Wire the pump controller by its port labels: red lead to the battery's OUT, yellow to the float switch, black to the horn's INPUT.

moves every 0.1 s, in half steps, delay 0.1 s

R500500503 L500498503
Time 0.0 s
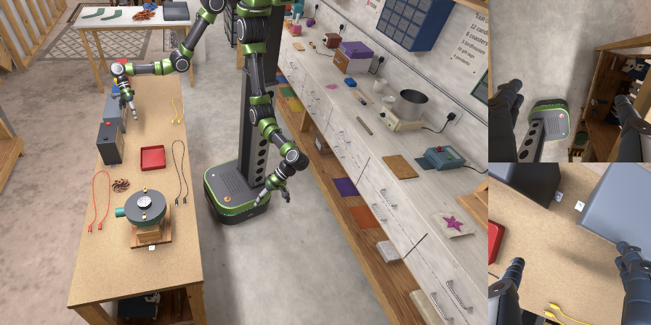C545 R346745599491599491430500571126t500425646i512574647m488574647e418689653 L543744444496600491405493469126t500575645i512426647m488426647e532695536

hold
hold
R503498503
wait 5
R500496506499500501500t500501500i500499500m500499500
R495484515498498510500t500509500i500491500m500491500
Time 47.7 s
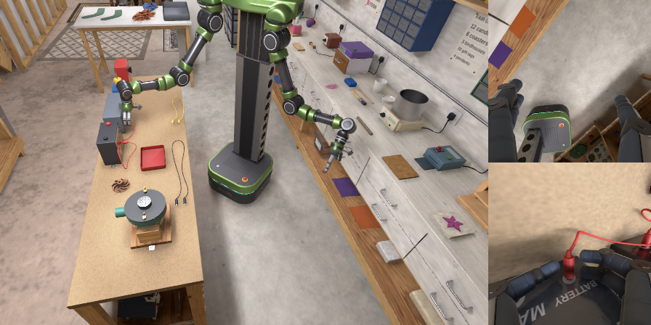C545 R338772604498590457523458412024t500479630i512521631m488520631e412719665 L642779541501600491434493425126t500575645i512426647m488426647e586730614

hold
R504500502498506504500
R507502502498512507500
R510504502498516510500
R510504502498516510500
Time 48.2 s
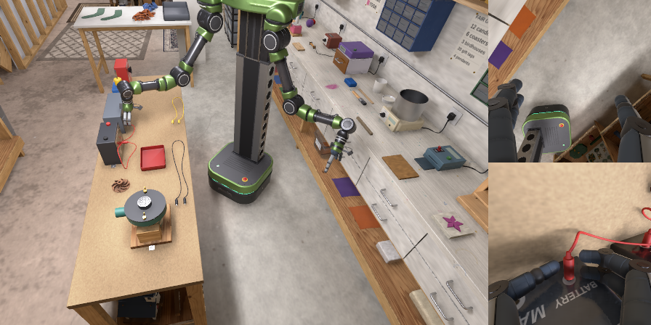C545 R338773603496590456522458412024t500479630i512520631m488520631e413720666 L642779541501600491434493425126t500575645i512426647m488426647e586730614

hold
hold
R500500503499502501500
hold
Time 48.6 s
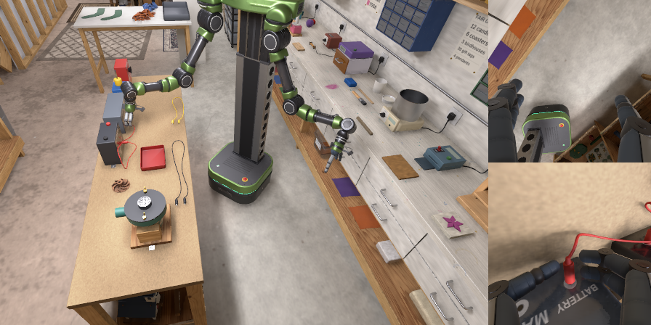C545 R339773603488589456517459411024t500479630i512520631m488520631e416723666 L642780541501600491434493425126t500575645i512426647m488426647e586730614

Rt500505500i500495500m500495500
hold
Rt500505500i500495500m500495500
Rt500505500i500495500m500495500
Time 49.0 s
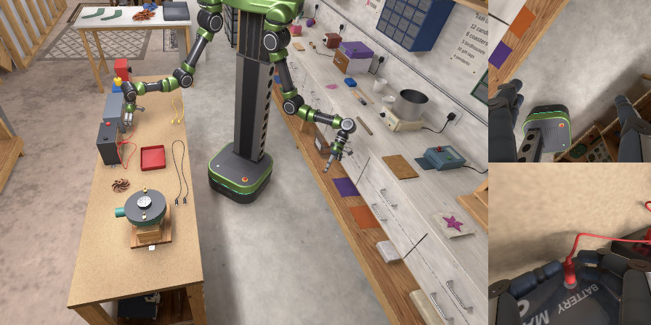C545 R339773603487589456517458411018t500482630i512517631m488517631e416723667 L642779541501600491434493425126t500575645i512426647m488426647e586730614

Rt500505500i500495500m500495500
Rt500500499i500495500m500495500
Ri500494500m500500499
Ri500494499m500500499
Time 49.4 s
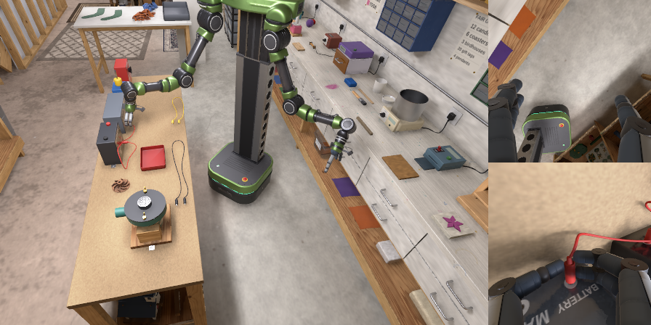C545 R339773604487589456517458411010t500485630i512512631m488513631e416723667 L642779541501600491434493425126t500575645i512426647m488426647e586730614

Ri500494499
Ri500494499
Rt500501500i500494499
Ri500494499
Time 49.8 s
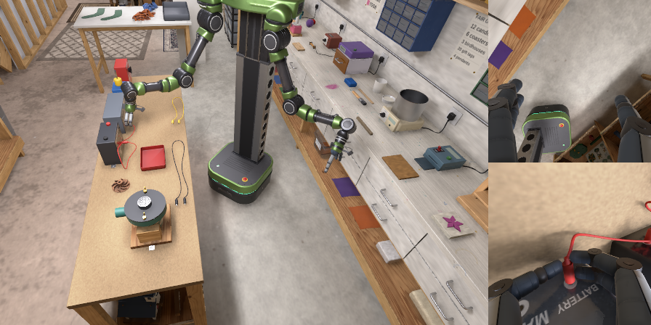C545 R339773603487589456517458411010t500483630i512508631m488513630e416723667 L642779541501600491434493425126t500575645i512426647m488426647e586730614

Rt500506497i500496497m500497499
Rt500511493i500492494m500492496
Rt500515490i500489492m500490495
hold
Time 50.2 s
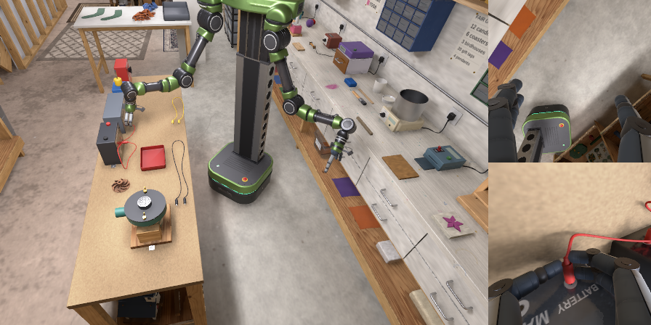C545 R339773603487589456517458411008t500484629i512507631m488511630e416723667 L642779541501600491434493425126t500575645i512426647m488426647e586730614

Rt500513492
hold
hold
R499496501502496490500t500516490i500487492m500489494
R497494503504494480500t500517489m500488493
